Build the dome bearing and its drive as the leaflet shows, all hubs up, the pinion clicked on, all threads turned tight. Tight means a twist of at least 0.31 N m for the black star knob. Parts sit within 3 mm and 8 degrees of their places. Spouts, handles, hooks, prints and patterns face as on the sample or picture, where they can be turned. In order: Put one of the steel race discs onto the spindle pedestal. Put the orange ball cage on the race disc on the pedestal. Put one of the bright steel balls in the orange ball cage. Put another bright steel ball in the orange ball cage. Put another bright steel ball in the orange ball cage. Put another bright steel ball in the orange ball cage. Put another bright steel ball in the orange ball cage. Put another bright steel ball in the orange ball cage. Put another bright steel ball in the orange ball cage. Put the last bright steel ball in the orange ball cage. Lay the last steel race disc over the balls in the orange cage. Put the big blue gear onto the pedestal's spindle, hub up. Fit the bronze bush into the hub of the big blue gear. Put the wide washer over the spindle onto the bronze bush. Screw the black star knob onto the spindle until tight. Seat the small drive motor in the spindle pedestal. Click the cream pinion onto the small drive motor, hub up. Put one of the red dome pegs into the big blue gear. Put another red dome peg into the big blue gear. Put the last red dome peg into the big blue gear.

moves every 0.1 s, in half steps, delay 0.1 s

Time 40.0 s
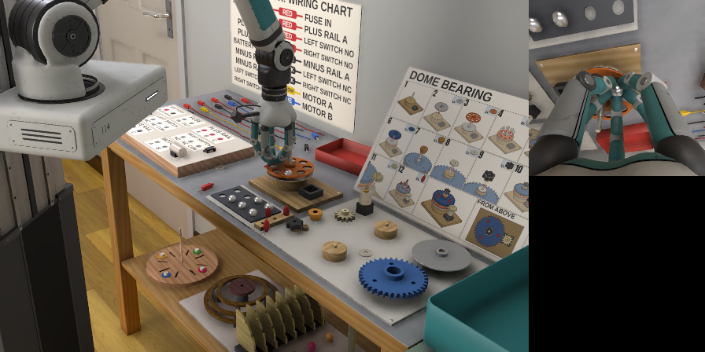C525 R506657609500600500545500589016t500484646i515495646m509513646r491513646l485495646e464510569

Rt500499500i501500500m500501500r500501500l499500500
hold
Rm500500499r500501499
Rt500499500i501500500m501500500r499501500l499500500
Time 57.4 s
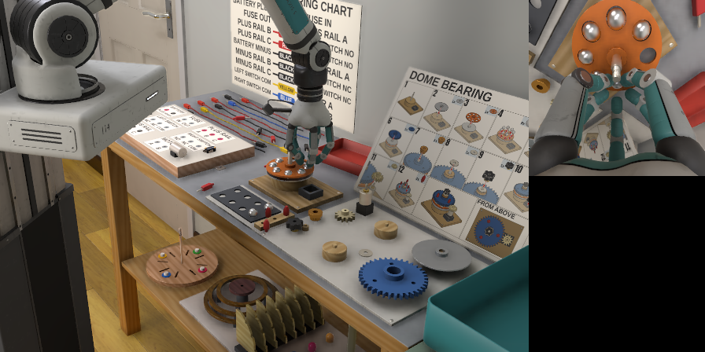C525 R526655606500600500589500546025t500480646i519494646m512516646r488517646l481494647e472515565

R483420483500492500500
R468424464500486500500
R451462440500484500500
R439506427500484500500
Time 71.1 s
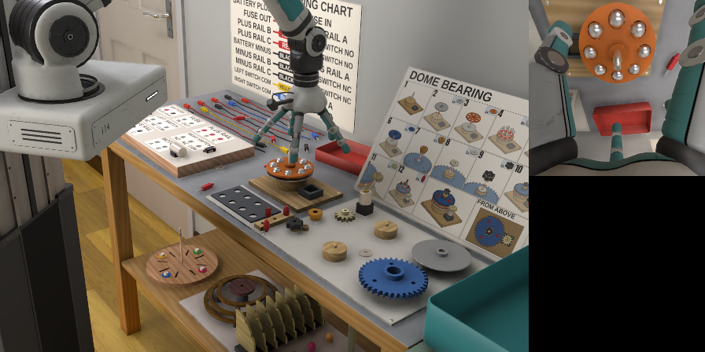C525 R524650614500600500530500595158t500409647i611464631m553572647r447572647l389464631e469514568

R500476494500504500500t500507500i502499499m497496500r503496500
R506458484500508500500t500510500m495494500r505493500
R527462455500518500500t500510500m494492500r506492500
R547476427500526500500t500509500m494492500r506492500
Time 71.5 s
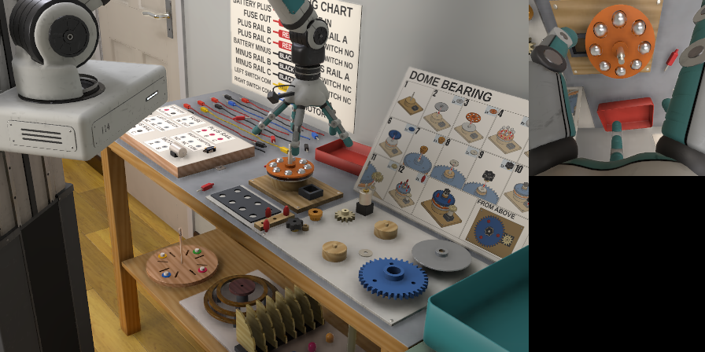C525 R526644611500600500535500594148t500418647i614463628m549567647r452566647l387464629e468511566

R557488412500530500500t500507500m494492500r506492500
R559494408500530500500t500505499m494492499r506492499
R559498408499530499500t500505500m494491500r506491500
R556498408499530499500t500506500m494491500r507491500
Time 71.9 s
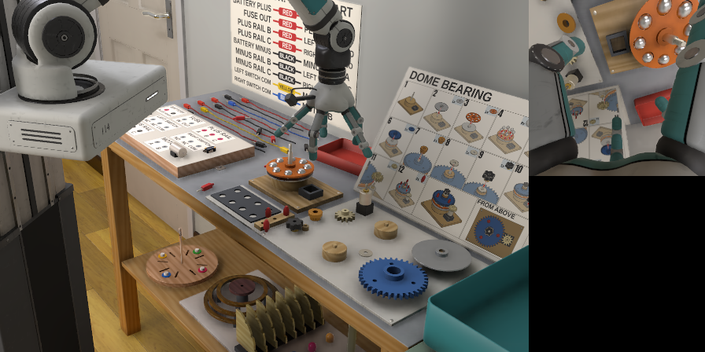C525 R539642592500600500555500583125t500428647i613463629m541556647r459556647l387464629e474509556

R556498408500530500500t500507500m493491500r507491500
R559496408500530500500t500508500m493491500r507491500
R559496408499530499500t500508500m493491500r507491500
R557496409499530499500t500508500m493491500r507491500
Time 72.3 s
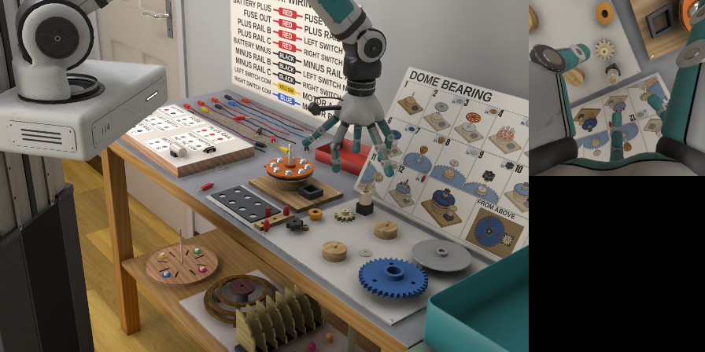C525 R552642572499600500573500568101t500437647i613463629m533546647r467545647l387464629e480511546

R557498409499530499500t500508500m493491499r507491498
R559498408499530499500t500508500m493491495r507490494
R557498409500530500500t500509500m493490491r506491491
R557498409500530500500t500510500m494491489r506491489
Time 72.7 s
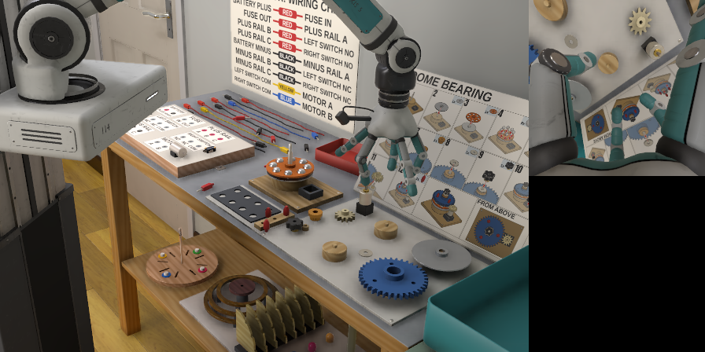C525 R565642551499600500587501550074t500447647i613463629m524534644r476533643l387464629e486515536

R557496409499530499500t500511496m494492491r506492492
R556498408499530499500t500511492m494492494r506492495
R557504409500530497500t500511489m498497498r502497498
R553516413500530497500t500510490m499498499r502497499
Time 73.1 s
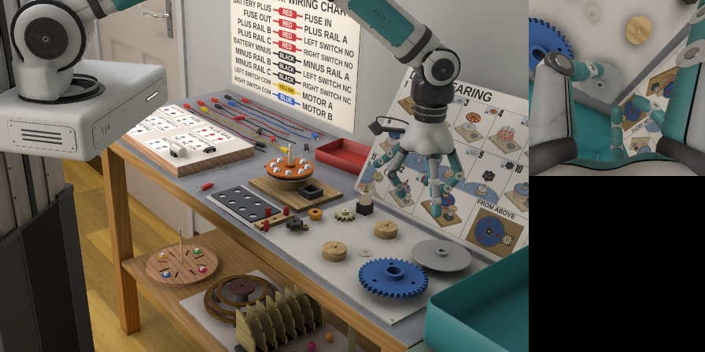C525 R578642531499600500596501528048t500461641i613463629m517523633r483523633l387464629e492523526

R539546436500524500500t500510494m498497500r502497500
R522572463500518500500t500509497
R508572485499510499500t500498502m499498499r501499499l501500501
R500552494t500497500i498501502m498497498r502497498l504501503
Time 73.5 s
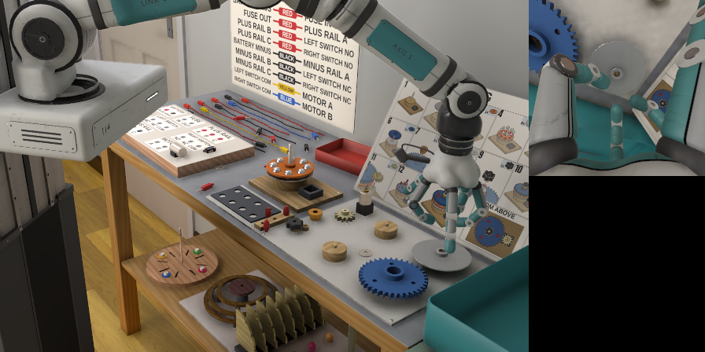C525 R586654519499600500599501512036t500473633i613463629m515521633r485520633l387464629e498538519

R497526497i500500499m499499500r500499500l500499500
Rt500503499r500500501l499499499
Rt500503499m501501501
R497496500t500504498i502499498m499499499r501499499l501501501
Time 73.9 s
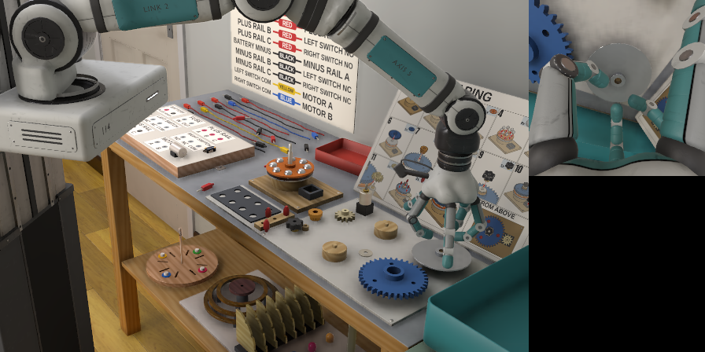C525 R586660519500600500599500511035t500471633i609464632m514520632r486519633l387463629e499543519

Rt500502499i504499497m501500500r500501500l499500500
Rm499499500r501499500
Rt500503499i501500499m498498499r501498499l502501502
R497496500t500505498i496501503m497496498r503496498l506502505
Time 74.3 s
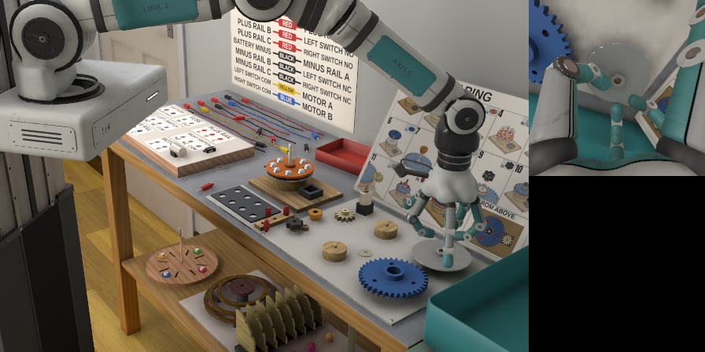C525 R586660519500600500599500511033t500474632i612464630m514519632r486519632l387463629e499543519

Rt500501501i501499499m501501501r499501501l499500499
Rm502502501r498502501
Rl497499498
Ri501500499l496499496
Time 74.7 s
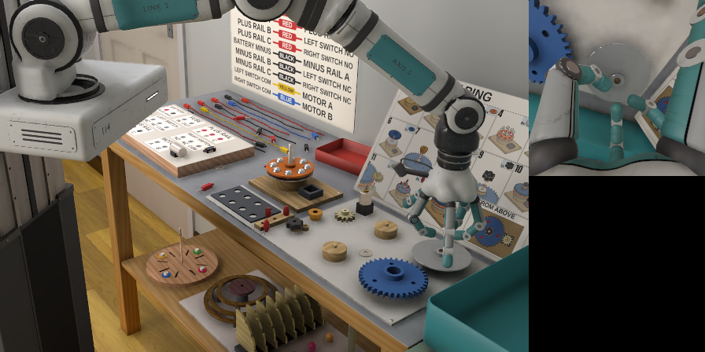C525 R586659519500600500599500511031t500476632i612463629m514519632r486519632l390465632e499543519

R497510497l497499497
R497534500
R497546500
R497542500
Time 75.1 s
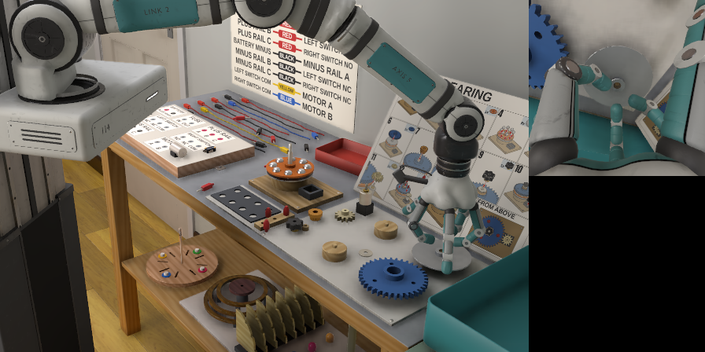C525 R586664519499600500599501512033t500476633i611464631m514520632r485520633l387464629e499546519

R497526497t500504500m498497500r502497500
R497512497t500505500m497496500r503496500
Rt500505500r503496500
R497498500t500505500m497496500r503496500
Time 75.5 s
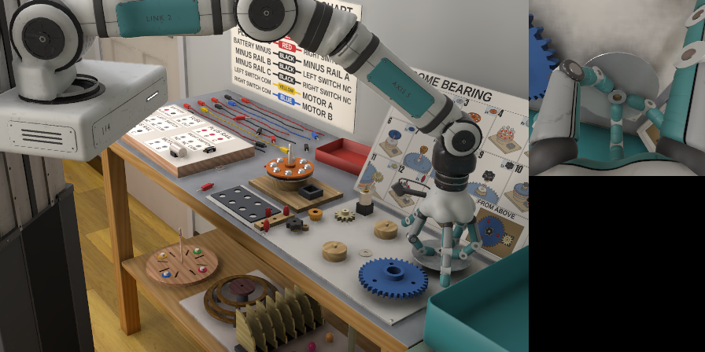C525 R586670519500600500599500511026t500480633i611464631m513517633r487517633l387464629e500551519

Rt500505500m497496500r503496500
Rt500505500m499500500r501500500
Rt500505495i501500499m497496496r504496496l502500502
Rt500511490i498501502m493490491r508490491l506502505
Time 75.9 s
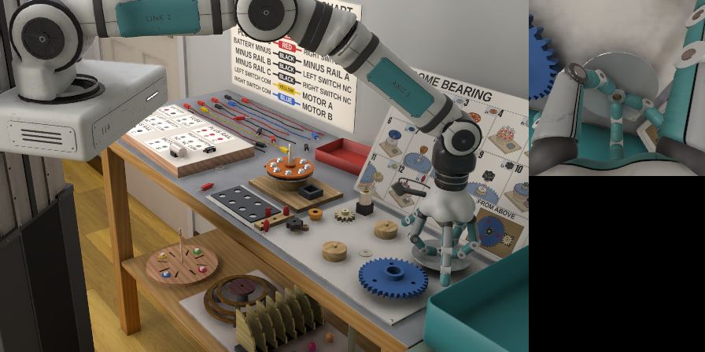C525 R586670519500600500599500512020t500484634i611464631m511516633r489515633l387464629e500551520

Rt500515486i495502504m490486487r510486487
Ri493502505l506502505
Ri494502505l506502505
R497492497i494502504l506502505
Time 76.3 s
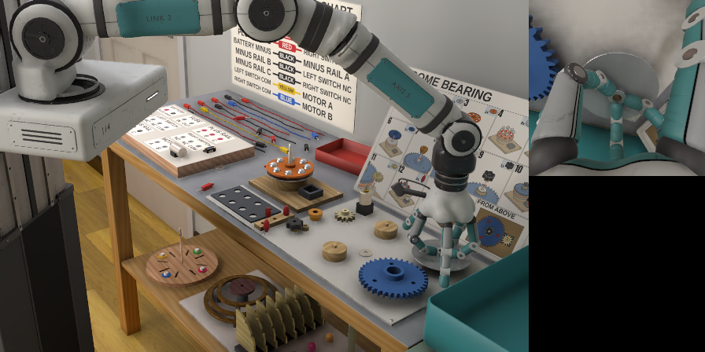C525 R586670519500600500599500512019t500484632i604466636m510515632r489514632l394466635e500551520

R497482497i494502504r511487488l506502504
R499470499i495502504l506502504
R497458500i494502504l505501503
R491450508i496501502l506502503
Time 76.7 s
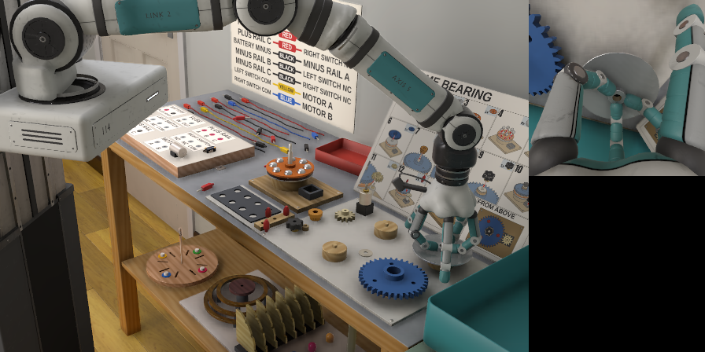C525 R586666519500600500599500511018t500484632i599468641m510515632r489514632l401468640e500549519

R479446521i499500500
R463454542i499500500l504501502
R447466565i497501501l505501502
R435476579
